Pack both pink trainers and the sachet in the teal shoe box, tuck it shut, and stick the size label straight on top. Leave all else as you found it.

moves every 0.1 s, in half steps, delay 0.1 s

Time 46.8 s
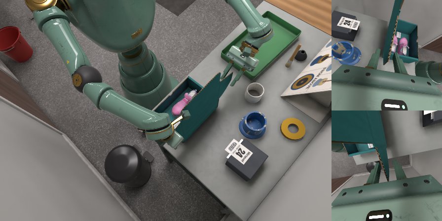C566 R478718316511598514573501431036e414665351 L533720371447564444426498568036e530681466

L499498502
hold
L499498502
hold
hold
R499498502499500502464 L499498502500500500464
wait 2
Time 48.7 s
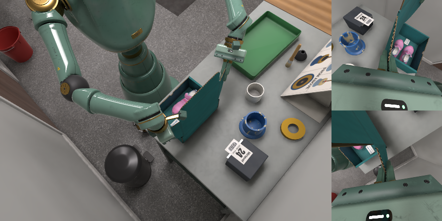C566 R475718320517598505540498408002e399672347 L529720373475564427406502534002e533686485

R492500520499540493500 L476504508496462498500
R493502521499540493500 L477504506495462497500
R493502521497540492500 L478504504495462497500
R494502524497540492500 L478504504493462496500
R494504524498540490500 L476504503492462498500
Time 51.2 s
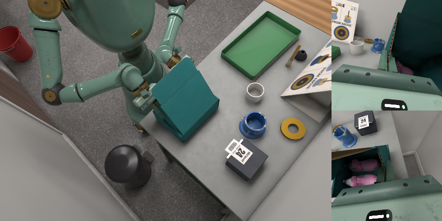C566 R469731343553567448431499428002e369693355 L507732379570503429429502430002e486721487

hold
hold
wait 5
R499498502500500500518
hold
R500498500
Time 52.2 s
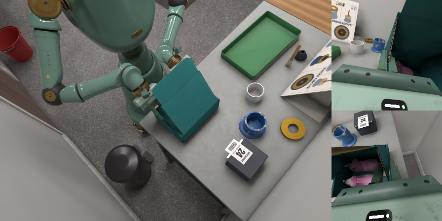C566 R469731343553567448431499428020e369693355 L507733379570504429429502430002e486721487

hold
hold
R498496504500500500540
R484480517498500499540
R469464529498500499516
R458454532500498500500
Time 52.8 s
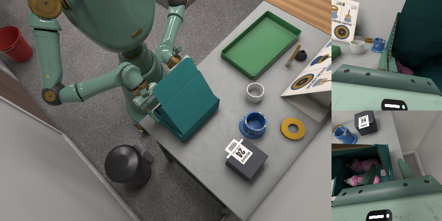C566 R467729344553567448431499428060e368693355 L508733379570504429429501430002e485721487

R453450525498494504500
R448456495493484512500
R447464463490474519500
R456462443488464527500
R469454439485456533500
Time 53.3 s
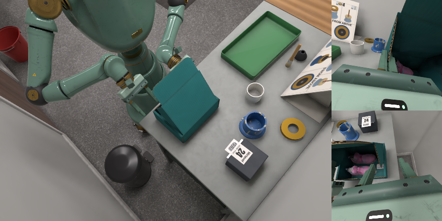C566 R455718345554569451440490421066e356684352 L507733379570504429429501430002e485721487

R493446444484452535500
R513442453484452535500
R528440465486452535500
R538440475486450535500
R548440494484450535500
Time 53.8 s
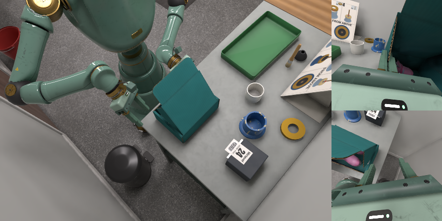C566 R454704332549579463484466407066e355668345 L507733379570504429429501430002e485721487

R557440516482452534500
R565444539483456532500
R570450555486458531500
R574460566488462527500
R575472573490466524500
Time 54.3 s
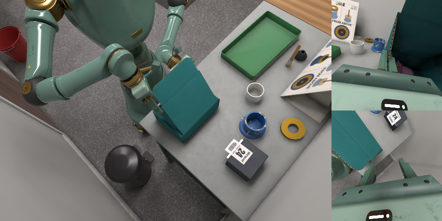C566 R470689337538588471536456418066e380658339 L507733379570504429429501430002e485721487

R574490579490472519500
R567508578492476516500
R550522565494484511500
R529528547496490507500
R502534535
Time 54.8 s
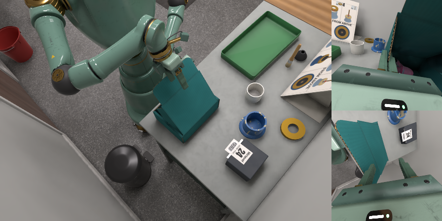C566 R487688355530591472562459433066e406653344 L508733379570504429429501430002e485721487

R482542529
R474546527
R476548524
R482556518
R490560511
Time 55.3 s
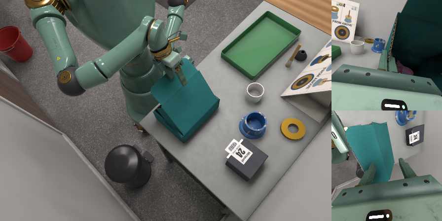C566 R485699364529591471564459435066e406658345 L507733379571503429429502429002e485721487

R495562506
R499562502
R505560494
R513556484
R523546474
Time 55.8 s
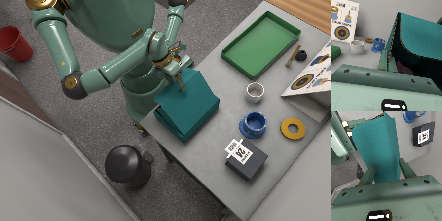C566 R484714365529591472564459435066e404668347 L507733379571503429429502429002e485721487

R531536467
R537522460
R536510462
hold
R501498498
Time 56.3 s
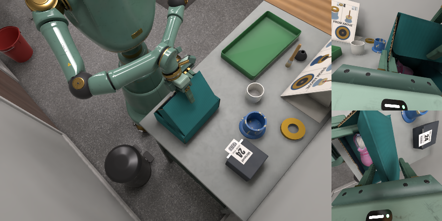C566 R492722357528592472564460435066e407672350 L508732379571504430430502429002e485721487

R479494518
R467492532
R466488534
R474488527
R484492517
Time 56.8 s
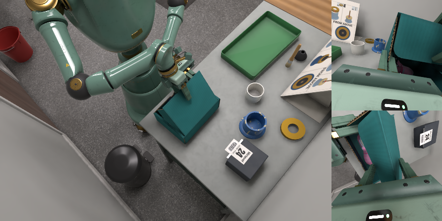C566 R488721361529591471564459435066e405672349 L508732379571504430430502429002e485721487

R494496508
hold
hold
L502498501500498500520
hold
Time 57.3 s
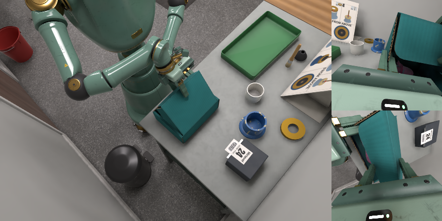C566 R486720363529591471564459435066e404671348 L507732379570503429429502430002e485721487

hold
hold
hold
hold
L480498521
L460498542
